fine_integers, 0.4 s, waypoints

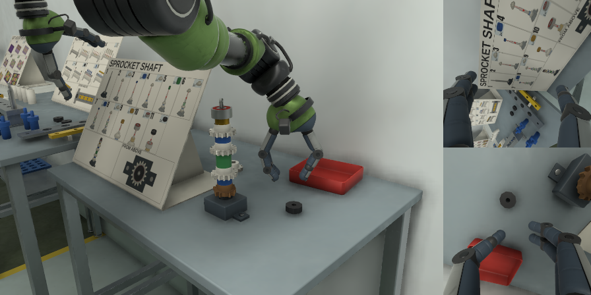R 463 -255 60, 0 1 -100, -28 96 1, 38, tips 0 -28 146, 12 27 147, -12 27 146. L 403 220 263, 69 0 -72, -72 0 -69, 126, tips 0 75 145, 12 -74 147, -12 -74 147. Base. Camera -205 -493 350, 82 48 -32, 49 -87 -4
46340,-25534,6033,-4476,31044,189,3800,0,-2830,14567,1152,2692,14679,-1151,2668,14640,40347,22026,26291,-17730,17749,-7162,12610,0,7517,14544,1152,-7394,14665,-1152,-7424,14651,0,0,0

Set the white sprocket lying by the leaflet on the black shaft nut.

49065,-23216,6593,4798,31007,154,3769,0,-2824,14571,1151,2681,14685,-1152,2720,14633,40337,22027,26295,-17726,17745,-7173,12610,0,7520,14542,1152,-7389,14668,-1152,-7425,14651,2,-4,-1
